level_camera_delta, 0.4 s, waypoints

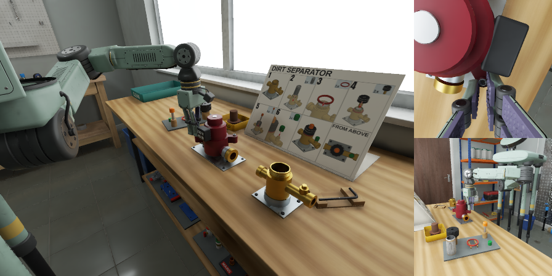R -62 295 655, 0 100 0, -61 0 -79, 8. Base. Camera 390, -3 45 89, 100 7 0

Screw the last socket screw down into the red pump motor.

R505500502500614500499 B500500500
